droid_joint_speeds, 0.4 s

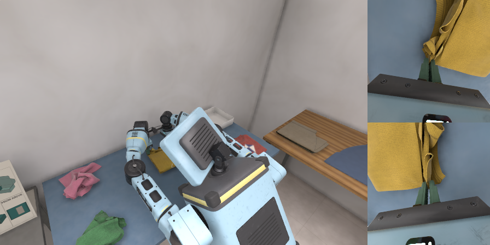R joints 137 1 -87 40 102 -102 -49, 650 -37 38, -14 8 -99, 99 2 -14, 7. L joints 138 11 -90 49 101 -97 -51, 675 103 35, -5 -8 -100, -100 0 5, 4. Torso joints 209. Base. Camera -176 475 911, 65 -50 -57, -60 -80 2

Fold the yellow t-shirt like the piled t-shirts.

[0.00, -0.01, 0.00, -0.03, 0.00, 0.00, -0.02, 0.74, 0.00, -0.01, 0.00, -0.02, 0.00, 0.00, -0.01, 0.75, 0.000, 0.000, 0.000, 0.000]
